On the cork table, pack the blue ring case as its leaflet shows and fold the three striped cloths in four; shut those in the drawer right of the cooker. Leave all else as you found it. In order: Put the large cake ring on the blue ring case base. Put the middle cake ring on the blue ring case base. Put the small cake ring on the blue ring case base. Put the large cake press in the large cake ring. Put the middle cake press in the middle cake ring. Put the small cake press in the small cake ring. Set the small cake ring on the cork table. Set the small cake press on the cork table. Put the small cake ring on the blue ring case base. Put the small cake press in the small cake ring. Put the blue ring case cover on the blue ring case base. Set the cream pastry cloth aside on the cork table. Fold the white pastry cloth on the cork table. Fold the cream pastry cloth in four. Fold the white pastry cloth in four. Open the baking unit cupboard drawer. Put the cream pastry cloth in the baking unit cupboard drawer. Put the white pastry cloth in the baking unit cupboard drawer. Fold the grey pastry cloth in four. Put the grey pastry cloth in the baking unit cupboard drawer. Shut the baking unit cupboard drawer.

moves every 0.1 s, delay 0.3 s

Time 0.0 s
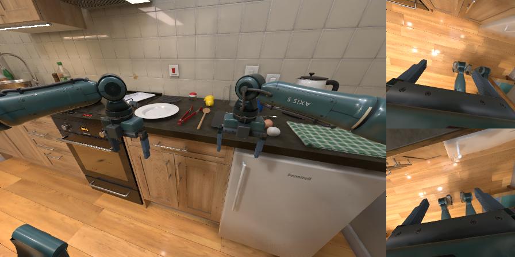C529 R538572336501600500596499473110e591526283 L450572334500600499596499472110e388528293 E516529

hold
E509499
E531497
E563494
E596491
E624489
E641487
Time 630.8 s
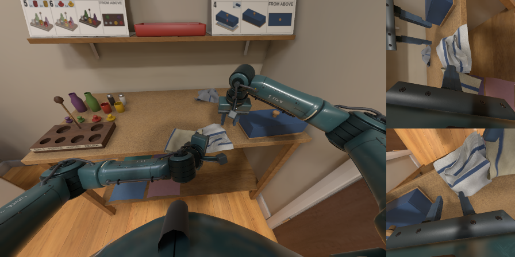C542 R539590356502598519400501507036e598552304 L516597337538549578478587456000e420580290 E494541

R499510493 L502502509
R499510495 L503502508
R498510496 L503502508
R498510497 L503502508
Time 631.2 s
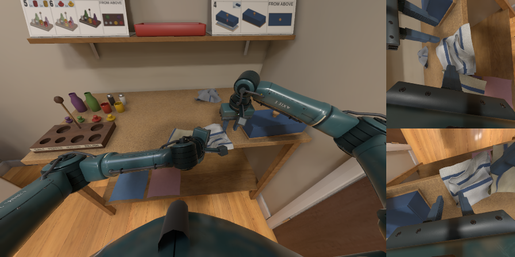C542 R539593352498598517401500490036e602554301 L517597341538553576476585452000e422577292 E494541

R497510497 L502502508
R497509497 L502502508
R498508498 L502502507
R499506498 L501502504
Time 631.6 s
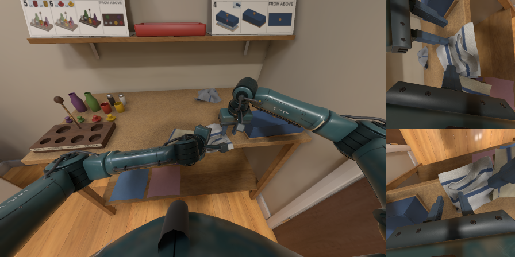C542 R538598350498598517400500490036e602556300 L518598345538553576476585452000e423577293 E494541

R499503499 L501501502
hold
R500500500 L500500501
hold
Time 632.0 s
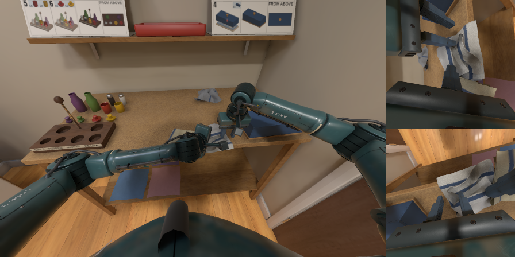C542 R538601349498598517400500490036e602557300 L519598347538553576476585452000e424577293 E494541

hold
hold
R500503500 L500504497
R500505500 L500507495
R501506500 L499509495
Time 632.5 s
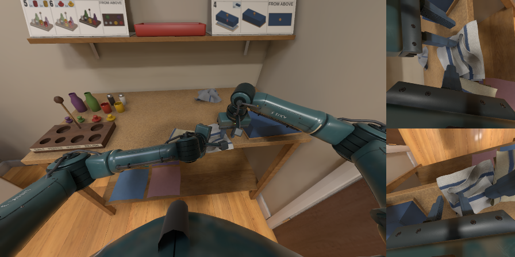C542 R538601349498598517400500490036e602557300 L519598347538553576476585453000e424577293 E494541

R501505500 L499509496
R501506500 L500508498
R500506500 L500508499
R500506500 L500507500
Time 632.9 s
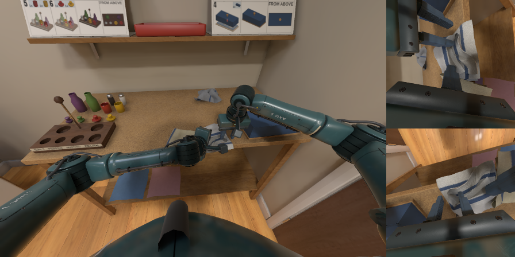C542 R538603349498598517400500490036e603558299 L519602345538553576476585453000e424579292 E494541

R500505500 L500507501
R500505500 L500506501
R500504501500500500494 L500506501
R500503501 L500504501
